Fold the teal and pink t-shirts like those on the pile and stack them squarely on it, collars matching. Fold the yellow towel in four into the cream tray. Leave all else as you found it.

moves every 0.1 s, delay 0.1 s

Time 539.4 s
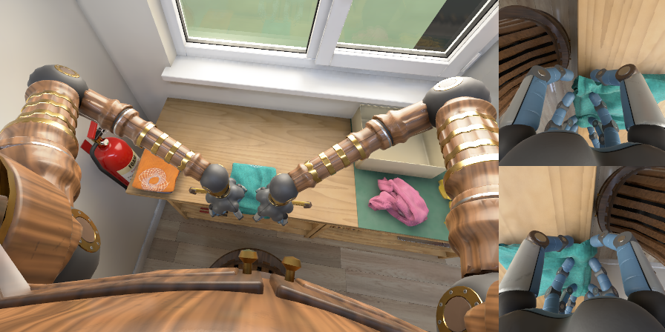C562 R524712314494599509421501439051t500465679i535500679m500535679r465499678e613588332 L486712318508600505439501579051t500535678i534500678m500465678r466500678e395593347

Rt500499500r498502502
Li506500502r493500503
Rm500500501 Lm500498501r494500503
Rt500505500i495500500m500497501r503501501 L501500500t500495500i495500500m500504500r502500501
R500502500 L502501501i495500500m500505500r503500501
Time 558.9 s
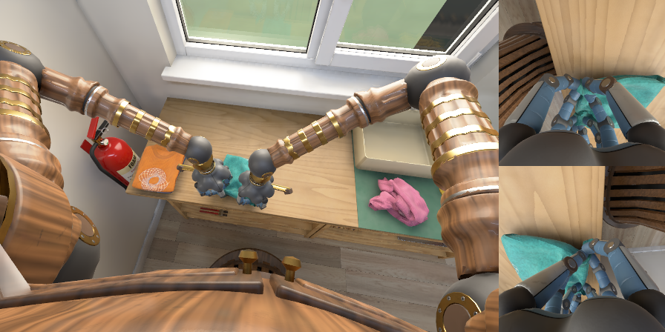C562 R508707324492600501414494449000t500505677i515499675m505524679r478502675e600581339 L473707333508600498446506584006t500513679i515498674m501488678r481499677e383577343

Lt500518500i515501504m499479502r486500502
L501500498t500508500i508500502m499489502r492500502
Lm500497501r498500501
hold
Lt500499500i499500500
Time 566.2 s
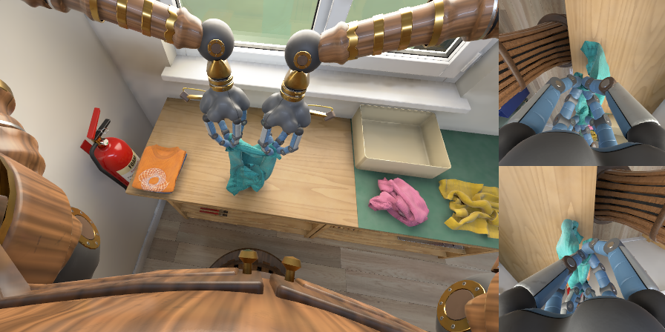C562 R525642341488598481419480445000t500504677i515498675m505524679r478501675e625535325 L490642347505597478443521580005t500513681i513500681m500488681r486500681e392532345

R501482499e500486501 L500483499e501485501
R501478498e500484501 L500478499e500483501
R500474498e500480500 L501473499e500480500
R500478499e500482501 L501477499e500482501
R501480499e500483501 L500479498e501483501
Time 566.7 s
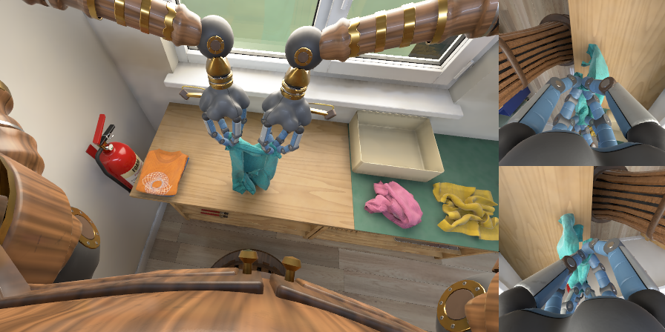C562 R525640341488598481419480445000t500504677i515498675m505524679r478501675e625535324 L490640347505597478444521580005t500513681i513500681m500488681r486500681e392532345

R501481499e500484501 L500481498e501483502
R501480499e499483501 L501481499e501483502
R500479498e499482501 L501480499e501483501
R500482498e499485501 L501481499e501484501
R501483498e500487501 L500482498e501486501
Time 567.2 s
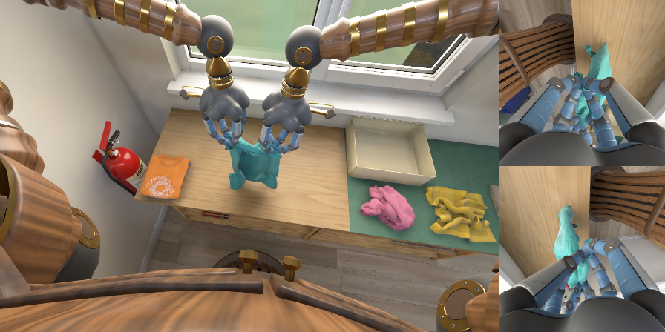C562 R525641341488598481419480445000t500504677i515498675m505524679r478501675e625534324 L490640347505597478443521580005t500513681i513500681m500488681r486500681e392530345

R501484499e500487502 L500484498e501487502
R500480499e499484502 L500481499e501484502
R500479499e499482501 L501479499e501482502
R501480498e499482501 L501479498e501482501
R501481498e500484501 L501481498e501483501
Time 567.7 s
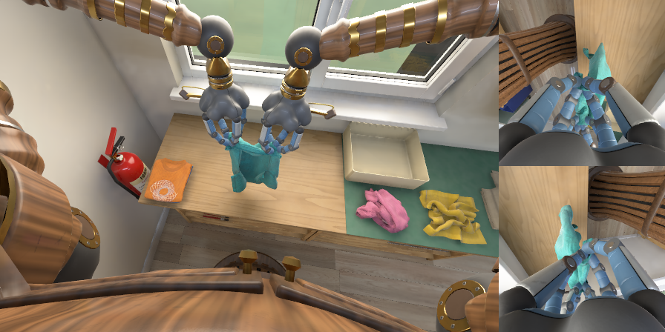C562 R525641341488598481419480445000t500504677i515498675m505524679r478501675e625534324 L490640347505597478443521580005t500513681i513500681m500488681r486500681e392531345

R501482498e500485501 L500482499e501485502
R500480499e499484501 L500480499e501484502
R500480499e499484502 L501480499e501483501
R500482499e499485502 L501482498e501484502
R501486498e499486503 L500486498e502486503
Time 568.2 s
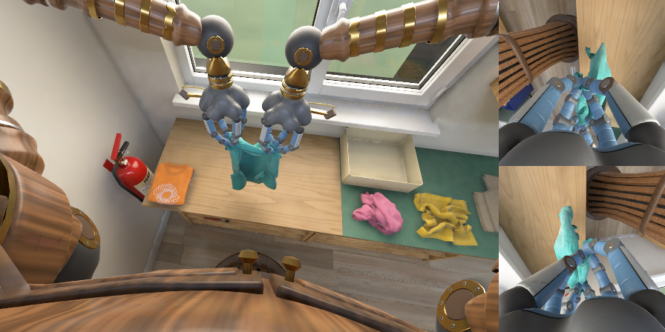C562 R525641341488598481419480445000t500504677i515498675m505524679r478501675e625535324 L490640347505597478443521580005t500513681i513500681m500488681r486500681e392532345

R501491498e499491502 L500491498e502491503
Le501498502
hold
hold
hold
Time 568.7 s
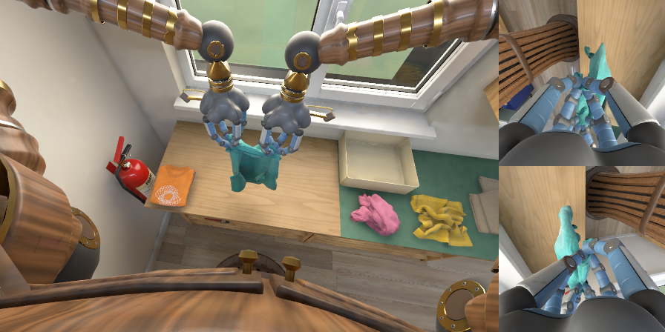C562 R525643341488598481419480445000t500504677i515498675m505524679r478501675e625535325 L489643347505597478443521580005t500513681i513500681m500488681r486500681e392532345

hold
hold
hold
L501499499
hold
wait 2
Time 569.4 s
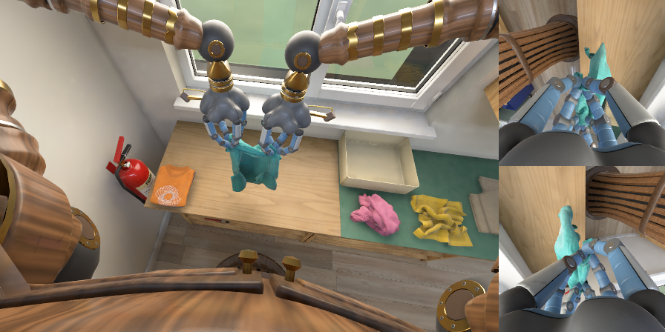C562 R525643341488598481419480445000t500504677i515498675m505524679r478501675e625535325 L490642347505597478443521580005t500513681i513500681m500488681r486500681e392532345

hold
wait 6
R498500494 L498501494
R496502488499500500500 L496503488499500500500
R494505483 L493505483
R493506481498500500500 L492506480498500500500e495503498
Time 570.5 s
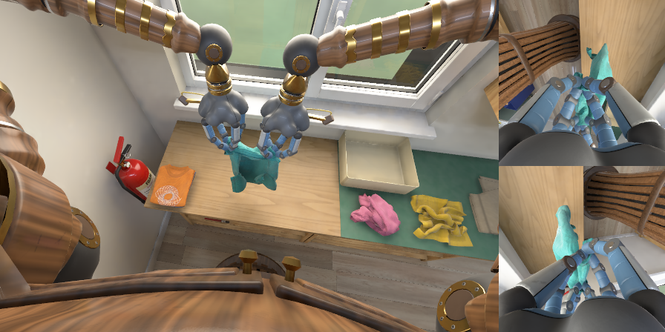C562 R523644338488597480419479445000t500504677i515498675m505524679r478501675e625536325 L488644344505597477443522580005t500513681i513500681m500488681r486500681e391532345

R492508478497500501500 L491508478498500500500
R492510476e494509505 L491510477498500500500
R493512477498500500500e493507506 L492512476498500500500
R493512477497499500500t500509494i490502494m495479489r511499494e495509506 L492513477498500501500
R493513477497499501500t500508495i491502495m495481490r509499495e494513506 L493514478498501501500
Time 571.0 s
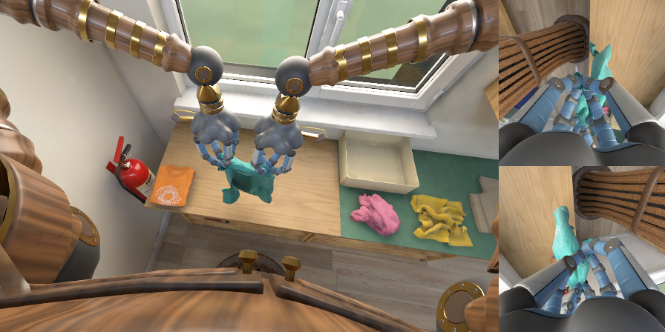C562 R519649327488596476419476446000t500504677i515498675m505524679r478501675e622539328 L483649332505596473443525579005t500513681i513500681m500488681r486500681e387534343

R494514477498500501500e496513505 L494515477498501500500
R494516476e493513506 L495516476498500500500
R495517475499500500500e494514506 L494517475498500501500
R495518477498500500500t500509494i490502494m496480489r511499494e494517506 L495518477
R496520481t500508495i491502495m496481490r510499495e494517506 L496519481499500500500
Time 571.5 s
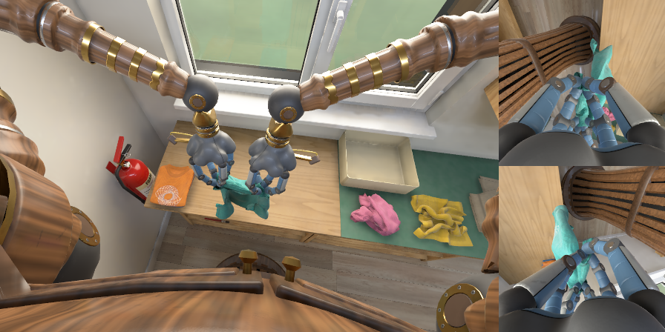C562 R515658314487595473420474447000t500504677i515498675m505524679r478501675e618545331 L479659320504595470444527578005t500513681i513500681m500488681r486500681e386540344

R498521489e496516505 L498521489
R500522496t500511494i488502493m495478488r513499494e496514504 L500522497
R503524504501500500500t500514492i484502490m495474485r516499491e497514503 L503523504501500500500
R505524510502500500500t500516490i481502488m495471483r520499489e500515501 L504524510503500500500
R505522513503500500500t500518488i478501485m496467479r523498486e500512501 L505522512503500500500
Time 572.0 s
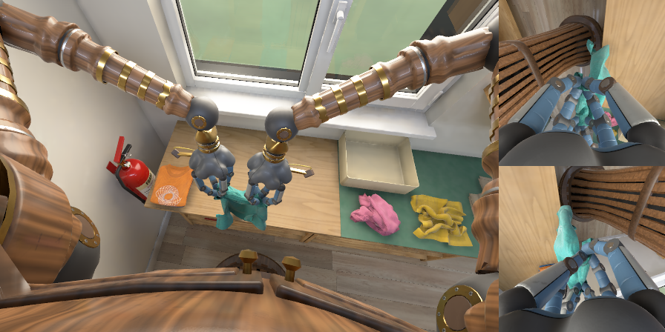C562 R515673313487595473420474446000t500505677i514499674m504524679r479502675e615555334 L479673319504595470444527578005t500513681i513500681m500488681r486500681e388551347

R505520514503500500500t500517489i480501487m496468481r521498488 L505519513503500500500
R505518516503500500500t500512492i485501491m495473485r516498491 L505518516503500500500
R505517517503500500500t500515490i482501488m495470482r519498489 L506518517503500499500
R506516519503500499500t500518488i479501485m495467479r522498486 L506516519e509511505
R506516520502501499500t500513492i485502491m496474485r516499491 L505515520502499500500e509510505
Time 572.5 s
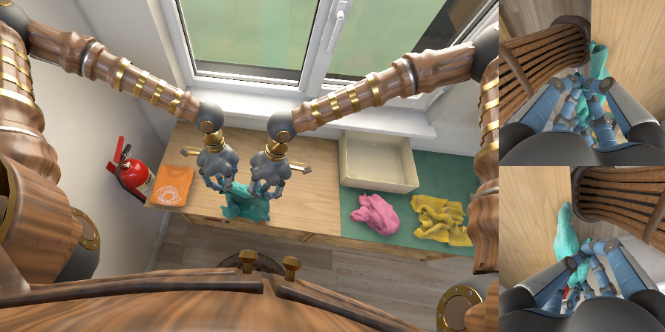C562 R518684323488597477420477445000t500505677i514499674m504524679r479501675e615561334 L482684329505596474444524579005t500513681i513500681m500488681r486500681e392559349

R506516521503501500500t500509495i490501495m496479489r511499495 L505515522503499500500e509509505
R506515521503500500500t500507496i492501496m495481490r509498496 L506515521503500500500
R506515520503500500500t500509495i490501494m495479489r511498495e497508501 L507515520503500500500
R506516519503500500500t500508495i491502495m495481490r509499495e497508501 L506516519503500499500
R506516518503500500500e496510501 L505516518503500499500
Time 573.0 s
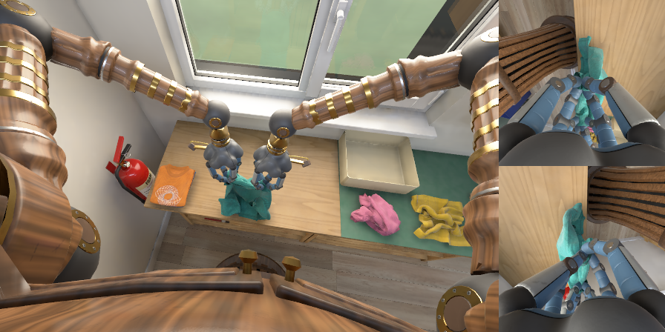C562 R520693335488597481419479445000t500504677i514498675m504524679r479501676e614566334 L485693341505597478444521580005t500513681i513500681m500488681r486500681e396564351

R505516518503500499500t500510494i488502493m496477487r513499493 L505517518503500500500
R505517519503500499500t500513492i484502490m496474485r517499491 L505517518503500500500
R506517519503500500500t500511493i488502492m495477487r513499493 L505516519503499499500
R506517518503501500500t500507495i492502495m495481490r509499495 L506516519504499499500
R506516518503501500500 L506516519504500500500
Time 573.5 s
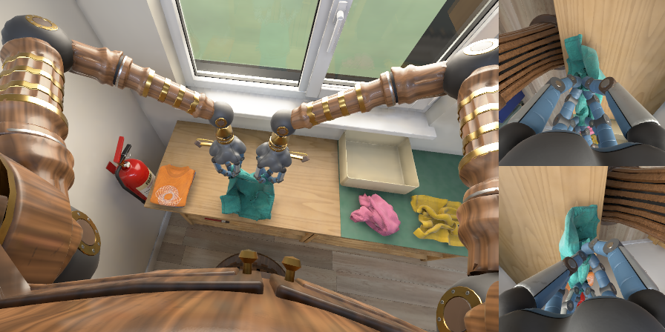C562 R523703346489598485419483444000t500504677i514498675m505524679r479501676e613572334 L487703352506598483443518580005t500513681i513500681m500488681r486500681e400572353

R505516519503500500500t500508495i491502495e494510502 L506516518503500500500e512512504
R505516519503500499500 L505516519503500499500e513512504
R505516519503500499500t500510494i489502493m496480489r511500494 L505516519503500499500
R506517519504500500500t500512493i486502491m496476487r515500492 L505517518503500500500
R506517518504500500500t500510494i489502493m495480489r511500494 L505517518504500500500
